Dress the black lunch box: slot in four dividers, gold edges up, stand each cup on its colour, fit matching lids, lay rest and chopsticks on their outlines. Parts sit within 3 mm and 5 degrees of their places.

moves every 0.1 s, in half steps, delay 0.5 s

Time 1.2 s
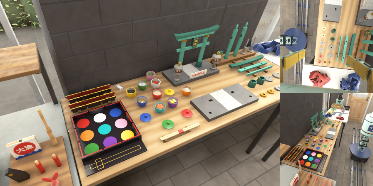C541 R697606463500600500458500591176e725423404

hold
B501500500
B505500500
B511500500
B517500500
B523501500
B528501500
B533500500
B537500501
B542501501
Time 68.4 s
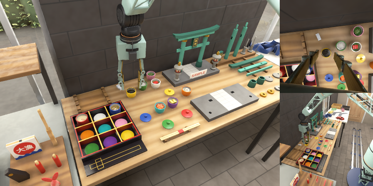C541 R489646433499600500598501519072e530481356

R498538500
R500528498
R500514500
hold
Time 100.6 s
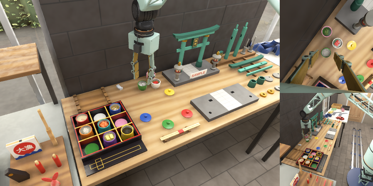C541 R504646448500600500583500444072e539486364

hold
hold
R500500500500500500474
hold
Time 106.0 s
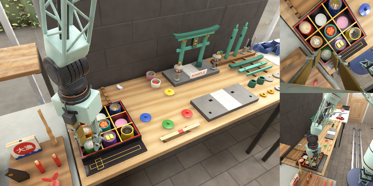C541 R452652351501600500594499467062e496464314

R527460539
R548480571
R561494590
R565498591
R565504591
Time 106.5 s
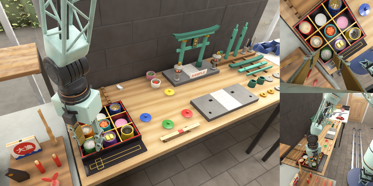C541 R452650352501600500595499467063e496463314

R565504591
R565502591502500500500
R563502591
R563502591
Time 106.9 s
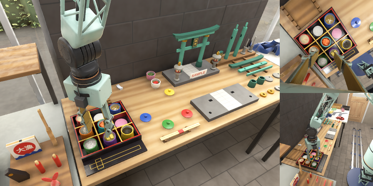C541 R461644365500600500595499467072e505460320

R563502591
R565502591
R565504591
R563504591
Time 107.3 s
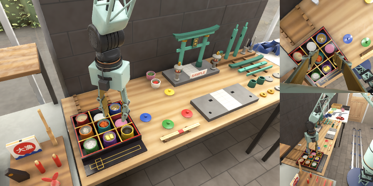C541 R475645385500600499595500467072e516463333

R563502591
R563502591
R565502591
R565502591
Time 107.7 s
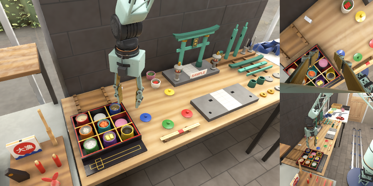C541 R489645405500600498595500468072e527467344

R563504591
R556504584
R548504571
R536502554
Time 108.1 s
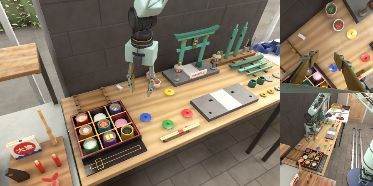C541 R503645425500600498595500467072e537473354

R524502535
R512500517
hold
R498500500
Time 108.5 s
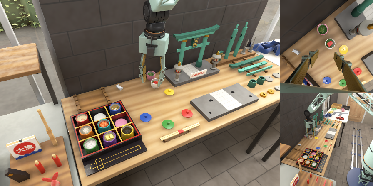C541 R516646444500600498595500468072e546482364

hold
hold
hold
R498516500
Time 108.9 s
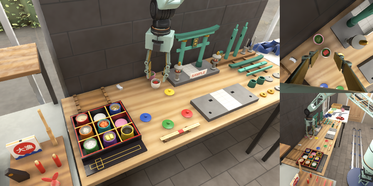C541 R522646453500600499595500467072e550486367

R498532500
R498536502
R500528500
R500516500
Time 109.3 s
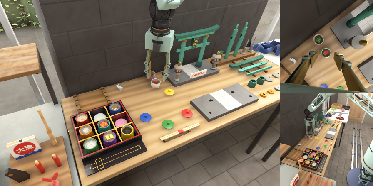C541 R522646453500600500595500467072e550485367

hold
hold
R500498500500500502474
R500500500
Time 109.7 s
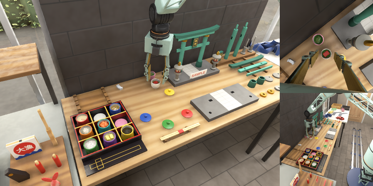C541 R522651453500600500595499467072e549489369

hold
hold
hold
R500500500500500500495
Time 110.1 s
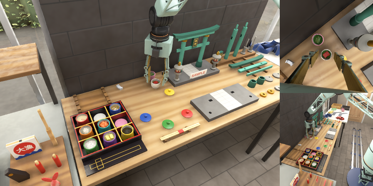C541 R522653453500600500595500467072e549490369

hold
hold
R500478500
R498452498
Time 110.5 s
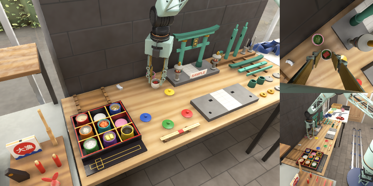C541 R522653453500600500595500467049e549490369

R482428486
R464426468
R442448448
R424478434
R413500427498500498500
R413500425
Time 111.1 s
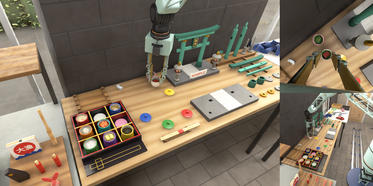C541 R522648453499600500595501467049e550486368

R415498425
R417500425
R417498425
R415498427
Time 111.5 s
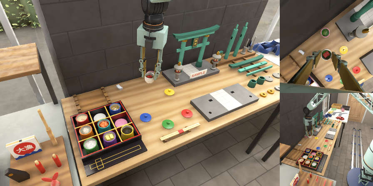C541 R510638442499600501594501467049e544475359

R415500427
R415502425
R415500425
R417500427
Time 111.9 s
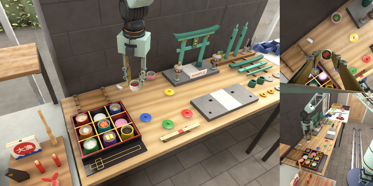C541 R491638426501600501594500467049e531471350

R426506434
R435514445
R458524465
R480528482
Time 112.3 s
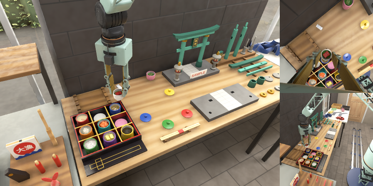C541 R473638410501600501594500467049e519469341

R495518494
R500506500498500504500
R500498500
hold
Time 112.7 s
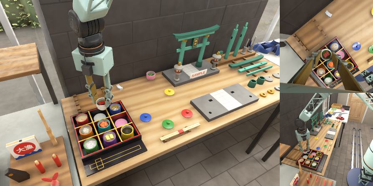C541 R456639395501600501594499467049e508469332

R500502500
R500520502
R500540502
R500542500
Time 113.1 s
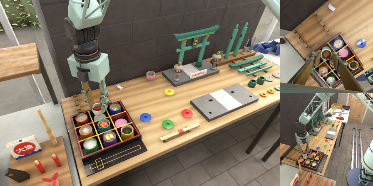C541 R454643393500600500594500467049e506471333

R502530500
R500512500
R500504500500500500513
hold
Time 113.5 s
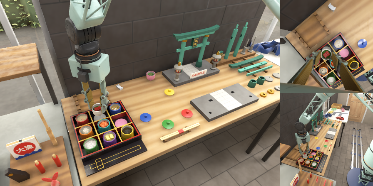C541 R454645393499600500594501467049e506472333

hold
hold
hold
hold
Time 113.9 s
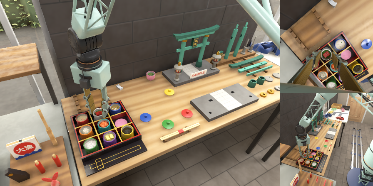C541 R454651393499600500594501467049e504476335

hold
hold
R500478502
R507458509500500500509
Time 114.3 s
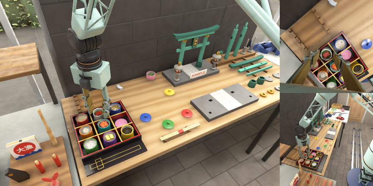C541 R454652393499600500594500467063e504477336

R532460537502494500500
R556480568504486500500
R570496585504480500500
R572498584504474500500
R572502584506472499500
R572504586508472499500
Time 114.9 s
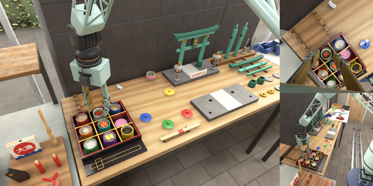C541 R454647394499600500595501467063e506474335

R572502586510472501500
R572502586510472501500
R572500586510472499500
R570502587510472499500
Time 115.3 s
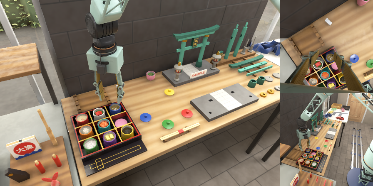C541 R468644410499600502598502482072e516474342

R570504587510472499500
R572502586510472499500
R572502586510472499500
R572502586510474501500
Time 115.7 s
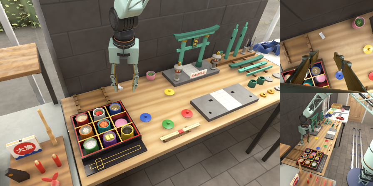C541 R484645429497600507600503504072e527476351

R565502579510478501500
R556502568508484499500
R540502552506490499500
R528502535
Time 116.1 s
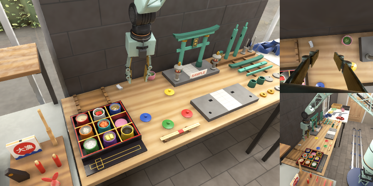C541 R501645450495599511596502528072e541482362

R514502517
hold
hold
hold
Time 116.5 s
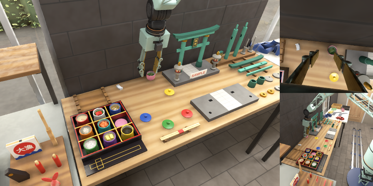C541 R513645465492599514591501542072e549486367

hold
R498516502
R497532506
R495538507
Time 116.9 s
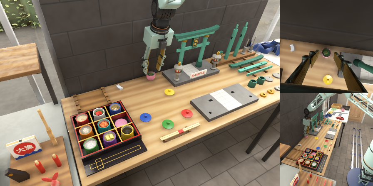C541 R517645469492599515590501544072e551488369

R496526504502500500500
R498512502
R500506502
hold
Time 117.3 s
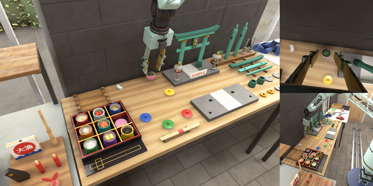C541 R517646470492598515590500543072e551489369

R500498500500500500474
hold
hold
hold
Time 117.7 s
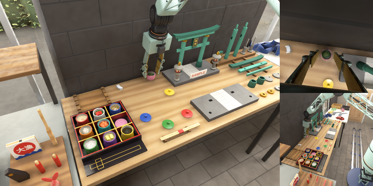C541 R516653471493599515590500543072e550493371

hold
hold
R500500500500500500492
hold
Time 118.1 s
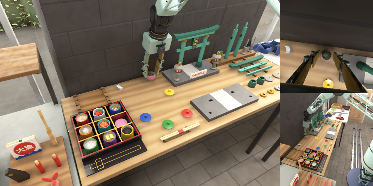C541 R516652471493599516590500543057e550493371

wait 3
R502482498
R503458492
R499432478500498500500
R493426460
R479446436498492498500
R466472415498484498500
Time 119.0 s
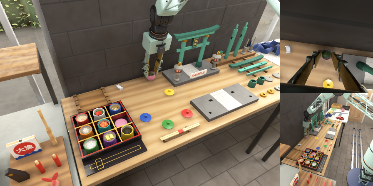C541 R516652471493599515590500543051e550493371

R457494406498480498500
R457496402496478498500
R457500404494476499500
R457502404494478501500
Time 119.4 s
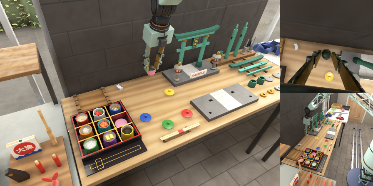C541 R516638464492598517590500545051e551482365

R457500404496478500500
R457500404496478500500
R457500404496478500500
R457500404494476499500
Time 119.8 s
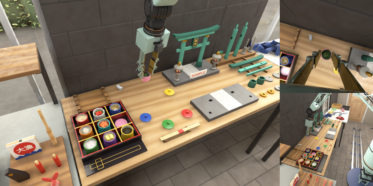C541 R507636444490598517582498558051e546469355

R457500404496476498500
R457500406496478500500
R457500404496478500500
R457502408496478500500
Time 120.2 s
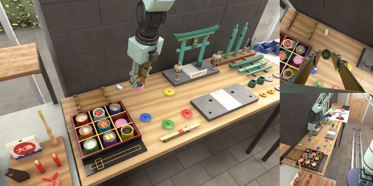C541 R497637423488598515571498570051e540462346

R462510416496484500500
R470518433496490500500
R481524458
R490526479
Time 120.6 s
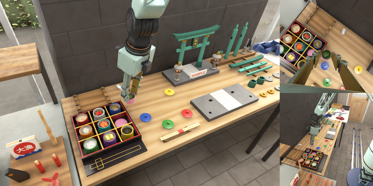C541 R488637402486598512558498581051e533456337

R495518494
hold
hold
hold
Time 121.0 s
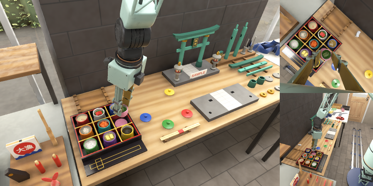C541 R481639386485598510549498587051e526453330

hold
R500520500
R500540502
R500544502
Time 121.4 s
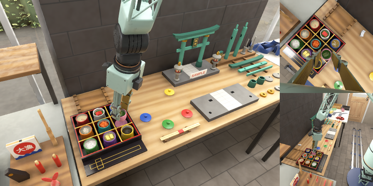C541 R480642384485599509549500587051e524455331

R500530500
R500512500
R500504500500500500512
hold
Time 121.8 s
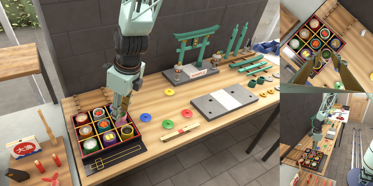C541 R480645384485599509549500587051e524456332

hold
hold
hold
hold
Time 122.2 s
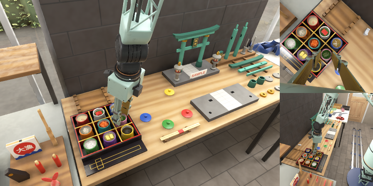C541 R480650384485598509549500587051e522461335

R500482500
R506466501500500500473
R535466510498500496500
R565480523495500491500
R584498531490500485500
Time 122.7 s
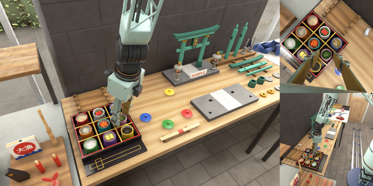C541 R480651385485599509549500587063e522461335

R588508530490500483500
R580518527492500483500
R567520521494500485500
R544522513497500490500
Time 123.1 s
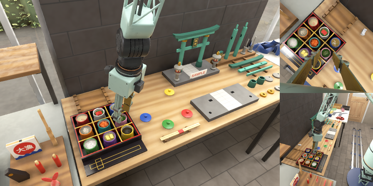C541 R483645385486599509549499587053e525457334

R523522509
R510514503
hold
hold
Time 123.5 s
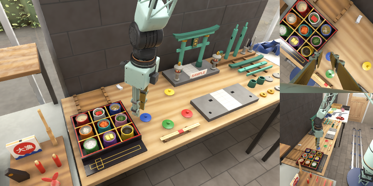C541 R500646392495600502549501587036e533459340

hold
hold
R498516502
R498530502
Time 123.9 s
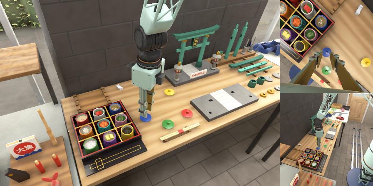C541 R507650394499600500549501587036e534462344

R498536502
R500526500500500500500
R500514498
hold
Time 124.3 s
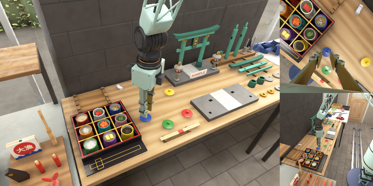C541 R507650393500600500549500587036e534462344

hold
R500500500500500500472
hold
hold
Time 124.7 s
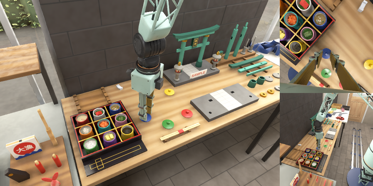C541 R507657394500600500549500587036e532467347

hold
hold
hold
hold
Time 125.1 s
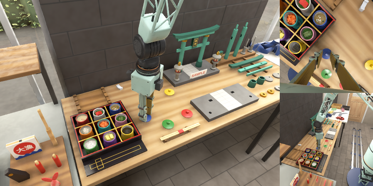C541 R507657394500600500549500587035e532467347

hold
R500482500
R498460500
R488434503
R471428507
R441448513
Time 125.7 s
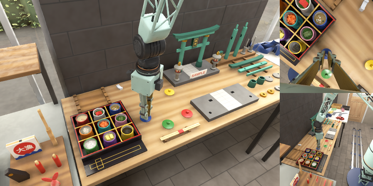C541 R507657394500600500549500587013e532467347

R413476518
R402496521
R402500519
R412504518
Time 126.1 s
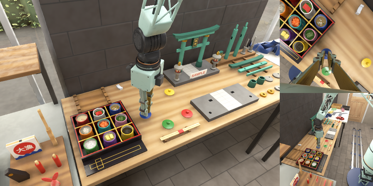C541 R506649394499600501549500587013e534461343

R425504517
R445502512
R465502508
R482500504
